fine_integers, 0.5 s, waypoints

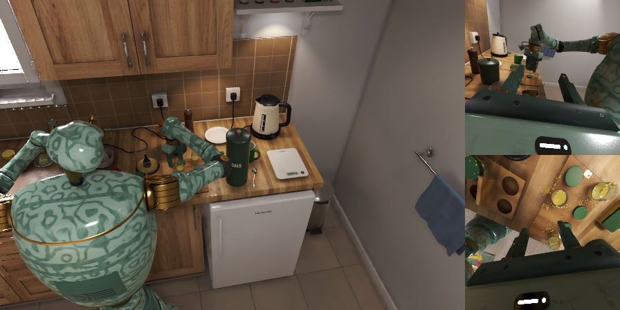R 464 -288 141, 1 1 -100, 68 -73 0, 58. L 484 64 298, -17 -98 1, -98 17 1, 70. Base. Camera -711 -297 1215, 73 -16 -67, -20 -98 2
46357,-28779,14109,-29225,-11456,-140,5810,48421,6426,29763,10757,-12692,10773,6965,0,0,0

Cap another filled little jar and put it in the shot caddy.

45393,-38663,8855,-30782,-6514,-102,5810,48420,6432,29755,10812,-12679,10782,6965,-4,-6,2
